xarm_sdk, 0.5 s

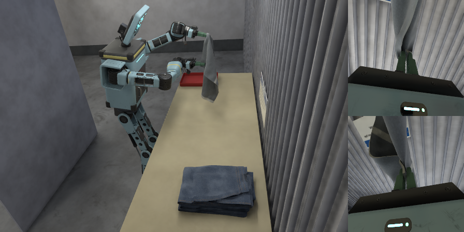R 568 63 404, 99 -16 1, 16 99 0, 6. L 595 62 613, 97 -4 -26, 5 100 2, 5. Base. Camera 782 -1735 1127, -22 81 -54, 97 20 -10
right.set_servo_cartesian([567.8, 62.5, 404.2, 7.8, 89.2, -1.5])
right.set_gripper_position(46)
left.set_servo_cartesian([594.9, 61.7, 612.9, 176.3, 75.0, 173.7])
left.set_gripper_position(42)
base.move(0.0, 0.0, 0.0)

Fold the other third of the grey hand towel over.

right.set_servo_cartesian([567.6, 62.4, 404.2, 5.7, 89.2, -3.6])
right.set_gripper_position(15)
left.set_servo_cartesian([594.5, 62.0, 613.2, 176.5, 75.0, 173.9])
left.set_gripper_position(54)
base.move(0.1, 0.2, 0.0)
